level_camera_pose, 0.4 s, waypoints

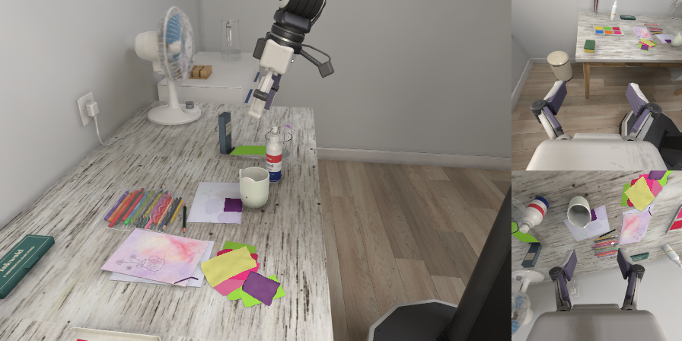R 12 240 681, -32 95 0, -28 -10 -96, 69. L 432 256 -12, -89 40 20, 20 -5 98, 96. Camera 503, 0 49 87, 100 -1 0
R503560420468595500472490404069 L608564247411540520520495598096

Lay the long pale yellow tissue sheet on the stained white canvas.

R495557416457590494442467425060
